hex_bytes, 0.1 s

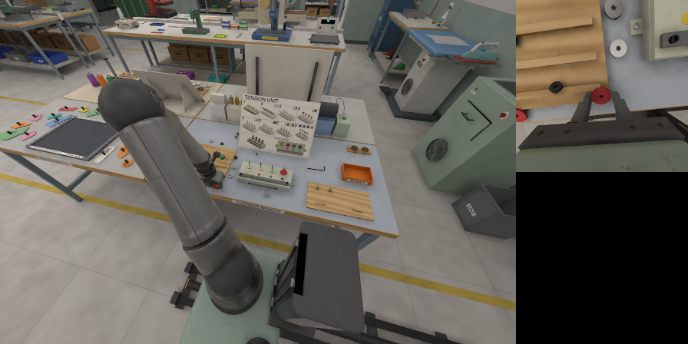R -206 710 513, 5 98 18, 96 0 -27, 39. Base. Camera 736, 0 77 64, 100 0 0

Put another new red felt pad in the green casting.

800800800800800800BA0800800800
